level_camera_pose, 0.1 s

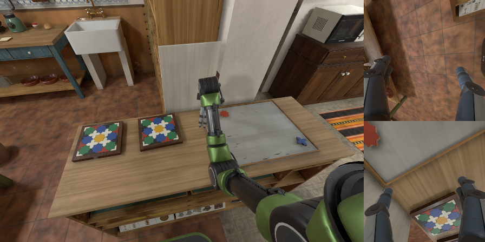R 118 579 581, -1 100 -2, -19 -2 -98, 126, tips 0 -75 145, 12 74 147, -12 74 147. L -508 849 -52, -44 90 4, 89 44 -9, 126, tips 0 75 145, 12 -74 147, -12 -74 146. Base. Head -12 47. Camera 1499, 0 73 68, 100 0 0
R530645395499600498481498402126t500500500i500500500m500500500 L373712237456590504589544491126t500500500i500500500m500500500 B500500500 E500500

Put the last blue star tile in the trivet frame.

R539643398500600498475498403126 Li500500499
